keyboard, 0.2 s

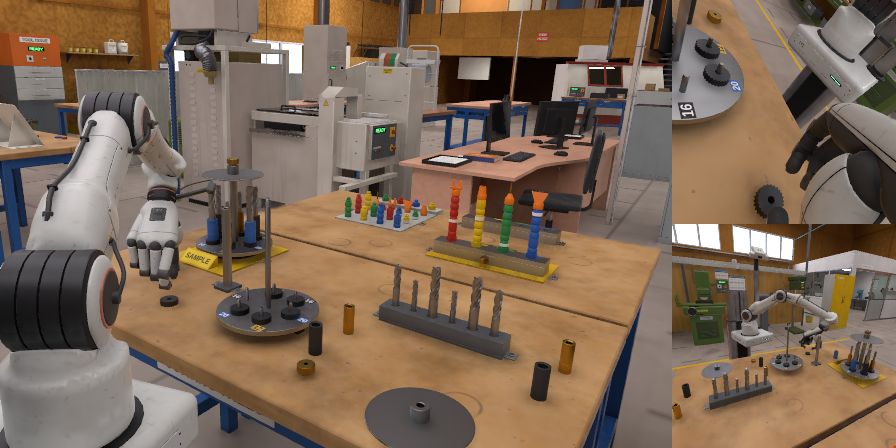R -370 493 1156, 2 100 -1, 10 -1 -99, 27, tips 24 33 154, 23 100 156, 9 62 105, -14 57 94, -30 56 84. Base. Camera 539, 1 28 96, 100 -3 0

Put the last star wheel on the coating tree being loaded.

> a3 f22 s3 q4 x1
